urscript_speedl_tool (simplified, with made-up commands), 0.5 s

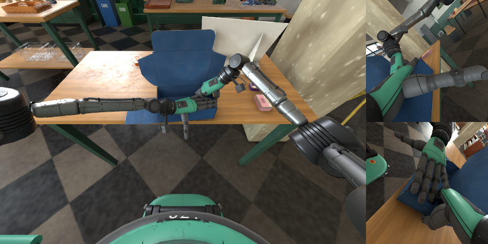R 130 442 437, 13 99 10, -99 13 -4, 23, tips 15 30 123, 16 59 124, 4 76 108, -13 72 101, -23 46 62. L 58 452 353, 38 90 20, -88 42 -23, 96, tips 119 6 45, 22 -151 86, 4 -160 93, -22 -143 99, -35 -137 59. Base. Head 0 46. Camera 1263, 0 81 58, 100 0 0

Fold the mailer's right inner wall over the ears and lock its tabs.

right: speedl(in_tool([0.000, 0.000, 0.000, 0.00, 0.00, 0.00]), a=5)
right: rq_move(226)
right: set_thumb([0.002, 0.016, -0.004])
right: set_index([0.001, -0.010, 0.001])
right: set_middle([-0.001, 0.012, 0.012])
right: set_ring([0.000, 0.011, 0.012])
right: set_little([-0.003, 0.004, 0.003])
left: speedl(in_tool([0.000, 0.000, 0.000, 0.00, 0.00, 0.00]), a=5)
left: rq_move(0)
left: set_thumb([0.000, 0.000, 0.000])
left: set_index([0.000, 0.002, 0.002])
left: set_middle([0.000, 0.000, 0.000])
left: set_ring([0.000, 0.000, 0.000])
left: set_little([0.000, 0.000, 0.000])
set_base([0.000, 0.000, 0.000])
set_head([0.00, 0.00])
